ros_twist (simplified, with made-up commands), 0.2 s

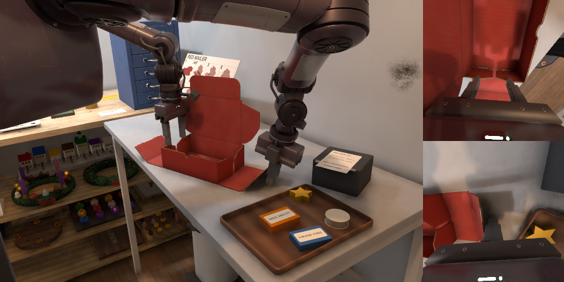R 512 -229 19, 0 22 -98, -1 -98 -22, 0. L 520 110 77, 2 0 -100, -100 0 -2, 59. Base. Camera -201 -569 441, 75 56 -36, 58 -81 -5

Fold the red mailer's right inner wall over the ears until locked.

right_twist: {linear: {x: 0.000, y: 0.116, z: -0.001}, angular: {x: 0.58, y: -0.01, z: 0.00}}
right_gripper: {position: 0.000}
left_twist: {linear: {x: 0.000, y: -0.002, z: 0.000}, angular: {x: 0.00, y: 0.00, z: 0.00}}
left_gripper: {position: 0.060}
cmd_vel: {linear: {x: 0.000, y: 0.000}, angular: {z: 0.00}}
